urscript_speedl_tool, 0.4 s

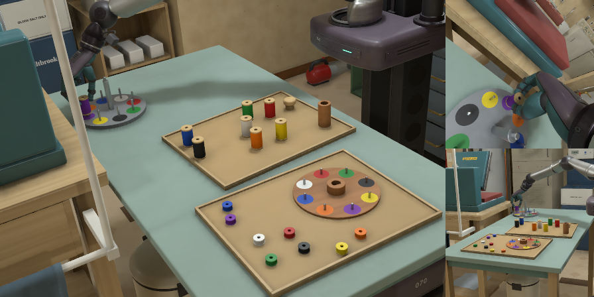R -450 654 1441, 0 100 0, -83 0 -56, 21, tips 15 28 124, 24 65 125, 6 64 125, -10 43 56, -22 42 51. Base. Camera 1501, -5 51 86, 100 10 0

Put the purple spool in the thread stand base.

speedl(in_tool([0.000, 0.001, 0.010, 0.00, 0.00, 0.00]), a=5)
rq_move(239)
set_thumb([-0.003, -0.006, 0.001])
set_index([0.000, 0.005, 0.003])
set_middle([0.000, 0.003, 0.001])
set_ring([0.000, 0.000, 0.000])
set_little([0.000, 0.000, 0.000])
set_base([0.000, 0.000, 0.000])
